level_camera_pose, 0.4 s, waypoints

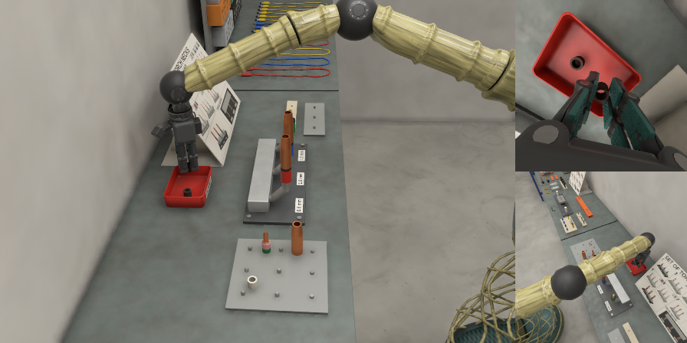R -231 798 1186, 0 100 0, -29 0 96, 19. Base. Camera 879, -3 58 82, 100 5 0
R442700546500600500471500596019 B500500500

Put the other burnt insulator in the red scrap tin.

R442709546500600500470500595014
